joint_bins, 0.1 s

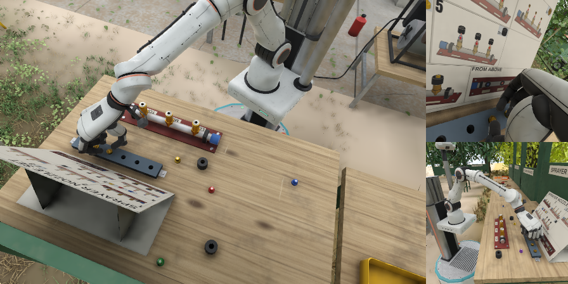R joints 11 32 81 -26 37 17, 794 -153 32, 0 0 -100, 90 -43 0, 10, tips 24 44 155, 25 89 156, 9 62 105, -14 57 94, -31 56 84. Torso joints 399. Camera 946 340 767, -47 -29 -83, -64 76 9

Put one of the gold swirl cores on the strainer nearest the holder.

128 128 129 128 127 129 20 128 128 128 128 128 128 128 128 128 128 128 128 128 128 128 128
